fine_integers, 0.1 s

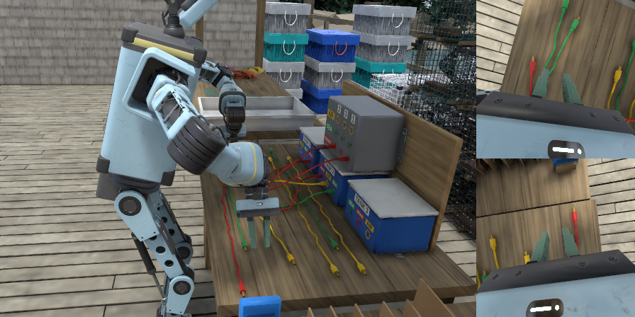R 277 -469 113, 2 -50 -86, -100 -8 2, 27. L 285 291 105, -4 50 -87, 100 8 0, 27. Base. Camera 72 -1358 738, 14 91 -38, 99 -14 3
27656,-46937,11315,20051,-18441,5222,2699,28501,29142,10473,-18451,-19960,-4945,2686,0,0,0

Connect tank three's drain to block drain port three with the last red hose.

24861,-49918,8749,19666,-18766,5107,2699,25375,29620,8636,-17467,-20675,-4674,2686,-20,-2,0
